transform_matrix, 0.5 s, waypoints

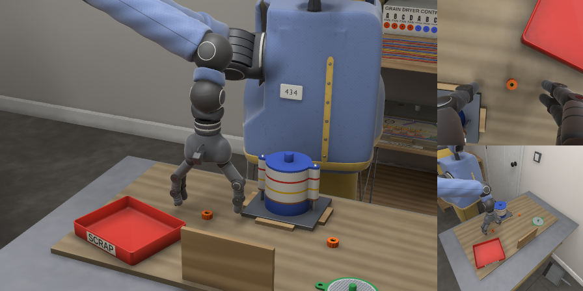R 629 -201 61, 1 0 -100, -18 -98 0, 123, tips 0 -73 177, 15 72 178, -15 72 178. Base. Camera 2094 104 874, -90 -17 -41, -18 98 -1
matrix: 0.984 -0.179 0.010 0.629 -0.179 -0.984 -0.001 -0.201 0.010 -0.001 -1.000 0.061; gripper: 0.123; thumb: 0.000 -0.073 0.177; index: 0.015 0.072 0.178; middle: -0.015 0.072 0.178
base: 0.000 0.000 0.000

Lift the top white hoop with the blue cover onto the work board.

matrix: 0.655 -0.756 0.012 0.610 -0.756 -0.655 -0.006 -0.154 0.012 -0.005 -1.000 0.161; thumb: 0.000 -0.074 0.176
